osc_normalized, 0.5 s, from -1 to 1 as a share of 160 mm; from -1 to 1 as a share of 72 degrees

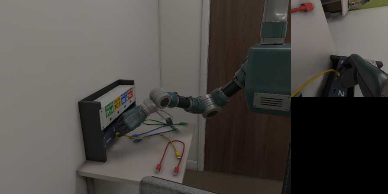R 561 207 84, 74 5 -67, -5 100 1, 2, tips 17 34 124, 16 58 126, 7 45 63, -10 43 56, -22 42 51. Base. Camera 36 881 503, 49 -82 -30, -87 -50 -4

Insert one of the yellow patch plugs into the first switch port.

[0.074, -0.008, 0.010, 0.000, 0.000, 0.000, 1.00, 0.009, 0.055, -0.037, 0.019, -0.052, -0.052, 0.000, 0.000, 0.000, 0.000, 0.000, 0.000, 0.000, 0.000, 0.000, 0.000, 0.000, 0.000]
